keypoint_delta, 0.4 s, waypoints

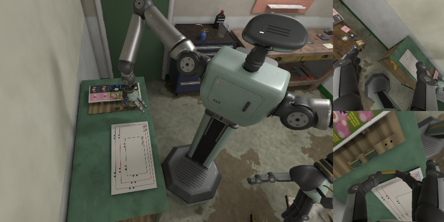R -137 910 737, 1 100 0, 98 -1 -21, 25, tips 0 -22 144, 23 88 140, 0 21 146, -23 88 140. L 353 536 121, -62 73 -28, -70 -36 62, 126, tips 0 76 145, 23 -74 147, 0 -74 147, -23 -74 147. Base. Camera 1848, 8 78 62, 100 -10 0

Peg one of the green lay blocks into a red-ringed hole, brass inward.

R474502423522500511477500488t500530485i500493503m500454471r500494503 L500500500499500500499500500 B500500500
